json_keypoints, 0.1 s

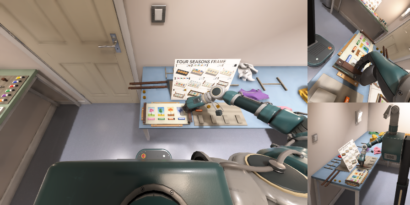R 397 -243 846, 1 0 -100, -3 100 0, 14, tips 15 29 124, 24 58 125, 6 59 125, -9 40 60, -21 40 54. Base. Head 0 62. Camera 117 -5 1494, 47 0 -88, 0 -100 0
{"arm": {"points": [395.9, -243.1, 965.7, 397.6, -260.3, 845.7, 396.6, -225.9, 845.7], "thumb": [14.5, 29.2, 124.2], "index": [23.9, 58.5, 125.5], "middle": [5.9, 58.7, 124.7], "ring": [-9.4, 40.0, 59.9], "little": [-20.9, 39.5, 54.3]}, "base": [0.0, 0.0, 0.000], "head": [0.001, 1.081]}

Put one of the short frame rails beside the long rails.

{"arm": {"points": [396.7, -242.2, 966.6, 398.0, -252.4, 846.6, 397.5, -231.9, 846.6], "thumb": [17.4, 51.9, 116.3], "index": [21.5, 45.7, 120.5], "middle": [5.5, 49.5, 120.3], "ring": [-9.5, 40.1, 58.1], "little": [-20.9, 40.5, 52.6]}, "base": [0.0, 0.1, 0.000]}
